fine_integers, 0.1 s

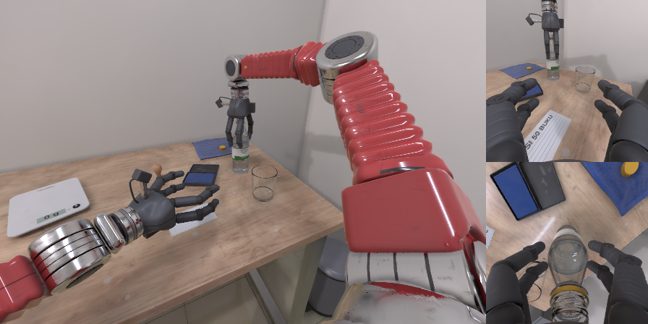R 550 -572 134, 0 -1 -100, 30 -95 1, 66, tips 19 -41 146, 18 41 146, -18 41 146, -18 -40 146. L 443 -286 128, 12 -98 -13, -99 -12 0, 94, tips 18 55 146, 18 -55 147, -18 -55 147, -18 56 147. Camera 116 -70 405, 56 -67 -48, -77 -64 0
55036,-57221,13426,30984,4808,-14,6554,1858,-4084,14601,1842,4070,14628,-1842,4079,14601,-1842,-4018,14627,44330,-28585,12844,14056,-12350,12261,9441,1835,5538,14648,1842,-5504,14665,-1842,-5498,14678,-1842,5560,14677

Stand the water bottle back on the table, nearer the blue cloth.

55114,-57250,15904,30981,4808,-1,7907,1858,-4761,14600,1842,4777,14626,-1842,4708,14599,-1842,-4812,14625,44323,-28581,12857,14055,-12351,12263,9491,1836,5506,14650,1842,-5540,14661,-1842,-5534,14674,-1842,5596,14673
